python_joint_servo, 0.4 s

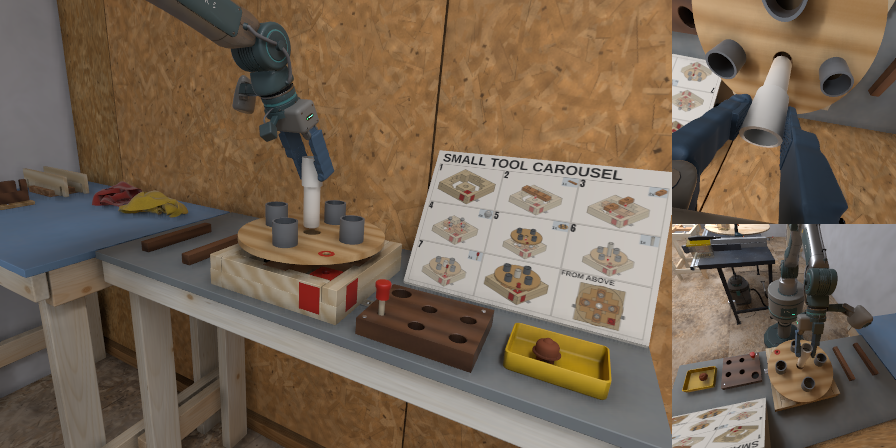R joints 2 31 79 -2 42 3, 756 -34 1043, 47 -4 -88, 8 100 -1, 40. Torso joints 101. Camera 102 -562 1182, 79 55 -28, 58 -82 4
arm.servo_j([0.039, 0.536, 1.386, -0.034, 0.729, 0.056])
arm.gripper.move(0.040)
torso.move(0.101)

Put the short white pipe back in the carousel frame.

arm.servo_j([0.039, 0.547, 1.422, -0.037, 0.674, 0.060])
arm.gripper.move(0.030)
